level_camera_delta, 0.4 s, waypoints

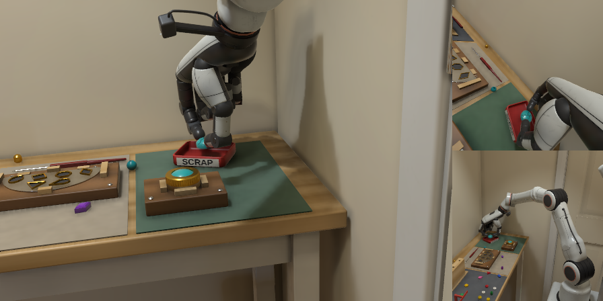R -46 267 809, 0 100 0, -44 0 90, 12, tips 25 42 155, 25 88 157, 9 63 91, -15 59 82, -31 58 74. Camera 289, -2 33 95, 100 6 0

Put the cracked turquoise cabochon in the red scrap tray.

R501511500500487500488t500505498i501496498m500500500r500500500l501500500
